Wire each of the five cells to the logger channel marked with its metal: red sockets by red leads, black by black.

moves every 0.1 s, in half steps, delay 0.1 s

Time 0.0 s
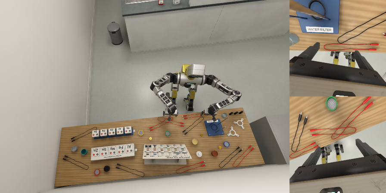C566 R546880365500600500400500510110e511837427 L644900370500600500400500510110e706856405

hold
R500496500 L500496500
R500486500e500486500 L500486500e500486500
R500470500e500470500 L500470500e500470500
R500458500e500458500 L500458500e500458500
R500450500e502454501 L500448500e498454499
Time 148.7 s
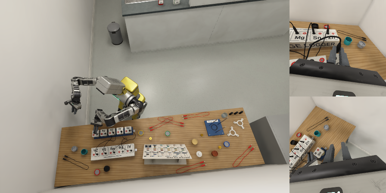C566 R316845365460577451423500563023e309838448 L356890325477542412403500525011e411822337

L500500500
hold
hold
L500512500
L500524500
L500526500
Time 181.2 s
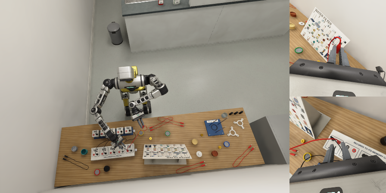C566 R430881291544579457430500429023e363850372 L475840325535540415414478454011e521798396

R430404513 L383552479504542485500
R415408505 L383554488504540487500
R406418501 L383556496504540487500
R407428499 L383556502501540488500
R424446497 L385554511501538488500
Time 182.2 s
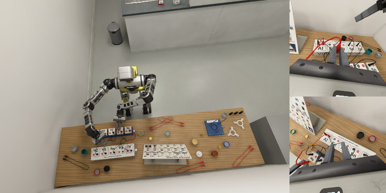C566 R400853293544579457430500428023e352839378 L417869329483541410402499519011e490813385

L463578514501514498500
L484582506
L496574501500502500500
L500560500e495544488
L502534501e500530492
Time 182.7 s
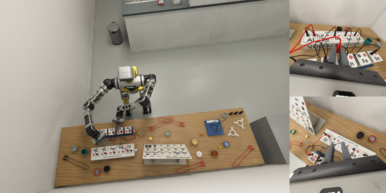C566 R400853293544579457430500429023e352839378 L411888330477541412403500525011e484825381

L502512501
hold
hold
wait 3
L498500499
hold
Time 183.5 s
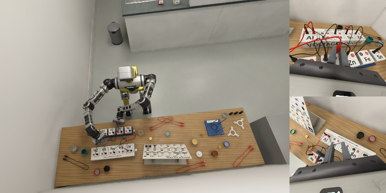C566 R400853293544579457430500429023e352839378 L412890330477541412403500525011e484827381

hold
hold
L500512500
L499524502
L499528502502500501500e497524495
L502522501e506526493
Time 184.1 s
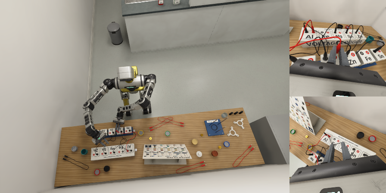C566 R400853293544579457430500429023e352839378 L411893331477541412403500525011e483830381

L502518499e506526493
L500516500e508526494
L500512500
L500512500
L500508500
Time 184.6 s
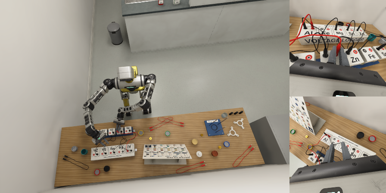C566 R400853293544579457430500429023e352839378 L412897331477542412403500525011e484835379

hold
hold
hold
L498506501
L498510501
L498518501
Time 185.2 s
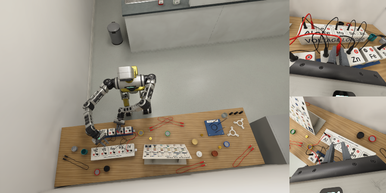C566 R400853293544579457430500429023e352839378 L412898331478541412403500525011e484835379

L498526501
L498530501
L499530504
L499532502
hold
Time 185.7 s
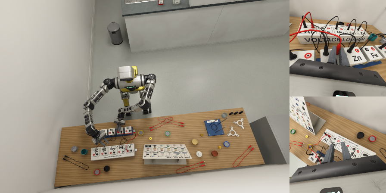C566 R401852294544579457430500428023e352839378 L412900331477539411403500524011e483838379

hold
hold
hold
L499512502
L500504500507502498512
L499502502
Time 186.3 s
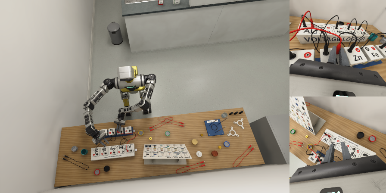C566 R400853293544579457430500429023e352839378 L412901331477540411403500525011e484838379

L500500500
hold
L501496502
L505486518
L511474536
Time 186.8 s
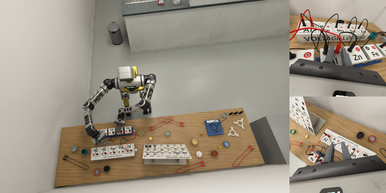C566 R400853293544579457430500429023e352839378 L412901332477542412403500525023e484836379

L510454538
L509434534
L509410526500498500500
L512396522500496500500
L529392521500492500500
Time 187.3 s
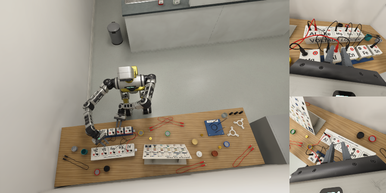C566 R400853293544579457430500428023e352839378 L415884340477542412403500525023e490822381

L553398525500486500500
L580410527500478500500
L596422527500472500500
L605432526500470500500
L606442524500470500500
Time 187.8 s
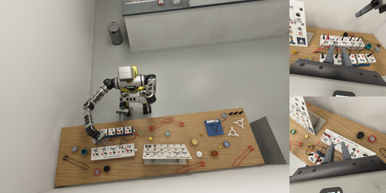C566 R400853293544579457430500428023e352839378 L433859347493542410400500508023e504806387

L588454521500474500500
L563468514501480498500
L531484507
L510496501500496500500
hold
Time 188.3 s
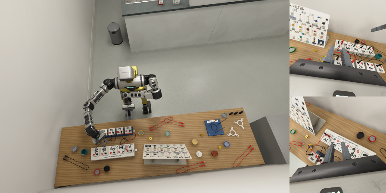C566 R400853293544579457430500429023e352839378 L450850351508542410400500492023e512802391

hold
hold
hold
L519500491498488516500
L538498482497474534500
L553498473497464549500
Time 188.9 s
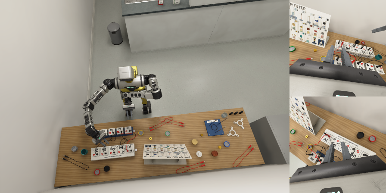C566 R400853293544579457430500429023e352839378 L452850350510542410401492485023e515803390

L559498469497458555500
L565500469494454559500
L566502471492452558500
L570506474492452558500
L569506476490452557500
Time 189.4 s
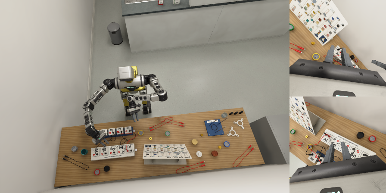C566 R400853293544579457430500429023e352839378 L469850342523547414431446452023e528812389

L572508479489450555500e545524509
L574510481489450553500e543512516
L573514483487450553500e543518516
L575516486485448552500
L578518489483446551500
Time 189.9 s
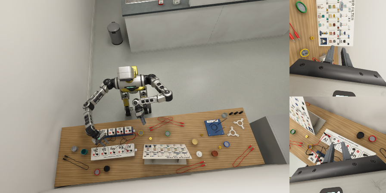C566 R400853293544579457430500429023e352839378 L488853337535553423492420441023e541818392

L579518491482446549500
L580520496481444546500
L579522500481442546500
L579524501479442544500
L581526506480442542500
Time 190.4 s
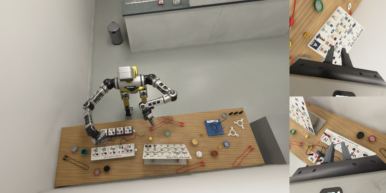C566 R400853293544579457430500428023e352839378 L509858335547560435554422467023e552828397

L580528510478442540500
L582528513476440539500
L581530517475438537500
L581530521476438535500e530524533
L580532525474436532500e528518535
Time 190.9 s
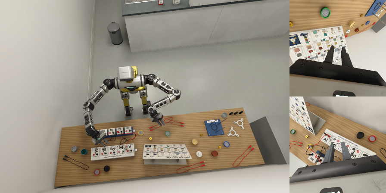C566 R400853293544579457430500428023e352839378 L531866338556566450582446520023e561836406

L579532529473436530500
L578534533474436526500
L577532536475434524500
L576536540473434523500
L575544542473434521500
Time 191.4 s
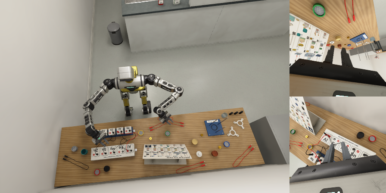C566 R400853293544579457430500428023e352839378 L552875346562572469563478575023e568842416

L568562540476440518500
L553578534479450515500
L531592521487470509500
L514596508495486503500
L504586501
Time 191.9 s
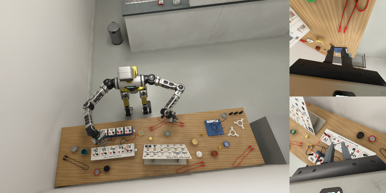C566 R400853293544579457430500428023e352839378 L566894354562576483527499596023e572850424

L500570500
L499540502
Le500498500
hold
hold
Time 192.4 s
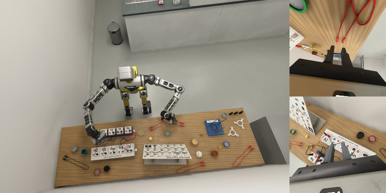C566 R400853293544579457430500428023e352839378 L566906355563576483527500596023e571852423

hold
hold
L521514493500498500500
L541532487500496500500
L559546483500494500500
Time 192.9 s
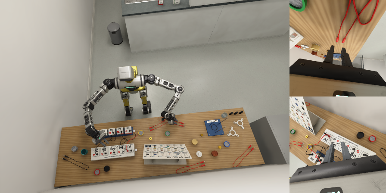C566 R400853293544579457430500429023e352839378 L570909353563576484525500597023e571853423

L561548484500494500500
L550540485500494500500
L536534489
L523530492
L518532497
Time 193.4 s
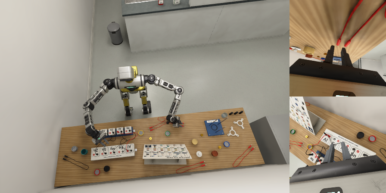C566 R400853293544579457430500429023e352839378 L582920350563576487521499598023e570856422

L511532497
L509528498
L504518499
hold
L500500500
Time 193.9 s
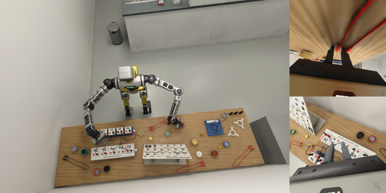C566 R400853293544579457430500429023e352839378 L584925349563576487521499598023e569858421

L500500500499498502477
hold
L500500500500500500500
hold
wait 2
R500500500500500500540 L501472498
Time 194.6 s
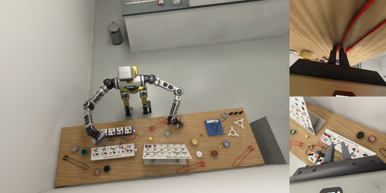C566 R400853293544579457430500429023e352839378 L584925349563576487521500598010e569858421

R500500500500500500540 L500440494499504498500
R500500500500500500540 L498414485497508497500e510464509
R500500500500500500529 L498406479497512495500e508468508
L497398466493518494500e505470504
L496394455490524491500
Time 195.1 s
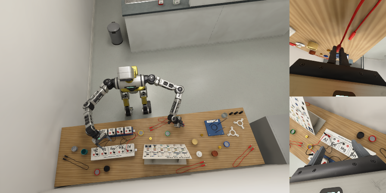C566 R400853293544579457430500428090e352839378 L583907346564574481528501596010e571851423

L494390446489528488500
L494390440489532488500
L492388442487532486500
L491386445486532484500
L489384449486532482500
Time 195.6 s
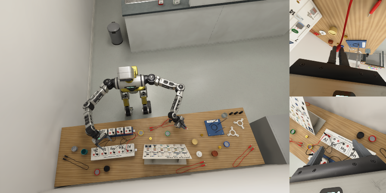C566 R400853293544579457430500429090e352839378 L582877332563564456553506585010e572845423

L490382454487532480500
L489380459485530479500e499472502
L489378466486528477500
L489378472484526475500
L488376476485526473500
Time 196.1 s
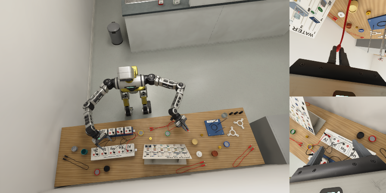C566 R400853293544579457430500428090e352839378 L579845321558545432575503566010e571838423

L488376484485524473500
L488374490485522471500
L488374499483518470500e498474506
L486374504484516468500e498474506
L487374511484516468500e498476506
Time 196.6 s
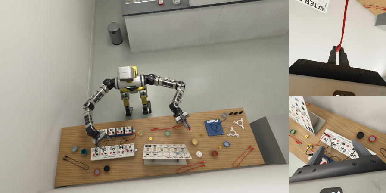C566 R400853293544579457430500429090e352839378 L575812318552520417586490551010e571832424

L485374515483514466500e498478506
L484374520483512466500
L481376524483512466500
L478378527483512466500
L475378530481510465500
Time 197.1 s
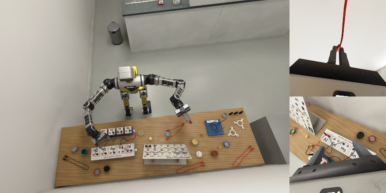C566 R400853293544579457430500429090e352839378 L571779323543492410585470543010e570827425

L472380534481508465500e494472507
L469386537483506466500
L472406534485504471500
L479432523488504478500
L490464512
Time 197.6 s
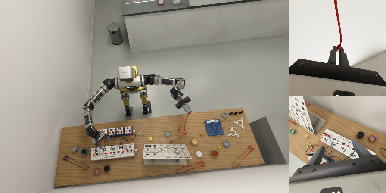C566 R400853293544579457430500429090e352839378 L564751332532467411577453544010e568820425

hold
hold
L500500500
hold
hold
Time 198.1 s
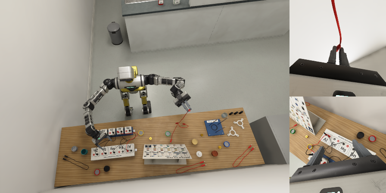C566 R400853293544579457430500429090e352839378 L563748333530465411576452545010e568820425

hold
hold
hold
hold
hold
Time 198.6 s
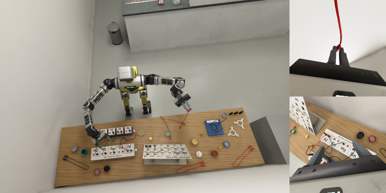C566 R400853293544579457430500428090e352839378 L563748333530465411576452545010e568820425

hold
hold
hold
hold
hold
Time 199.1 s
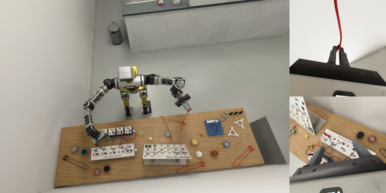C566 R400853293544579457430500429090e352839378 L563748333530465411576452545010e568820425

hold
hold
hold
hold
hold
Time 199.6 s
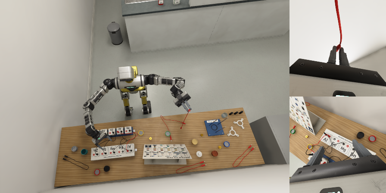C566 R400853293544579457430500429090e352839378 L563748333530465411576452545010e568820425

hold
hold
hold
hold
hold
